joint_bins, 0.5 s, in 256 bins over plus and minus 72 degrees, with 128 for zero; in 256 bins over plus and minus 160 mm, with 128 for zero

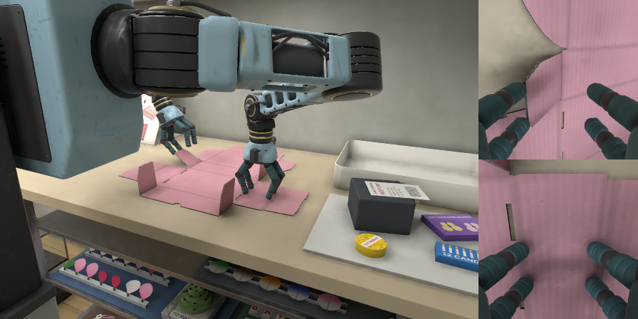R joints 86 49 -108 103 -97 71 -34, 456 -205 867, 0 0 -100, -1 -100 0, 50, tips 19 -33 131, 19 33 131, -19 34 131, -19 -32 131. L joints 74 34 -84 69 -75 68 -63, 568 113 916, -1 -49 -87, -1 -87 49, 52, tips 18 33 131, 19 -36 131, -19 -35 131, -19 33 131. Torso joints 726. Base. Camera -280 -494 1223, 85 40 -33, 43 -90 1

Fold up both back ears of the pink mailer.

128 128 128 128 128 128 128 113 128 128 128 128 128 128 128 128 128 128 127 128 132 123 128 130 127 129 136 106 128 128 128 128 130 128 128 130 128 128 128 128 128 128 128 128
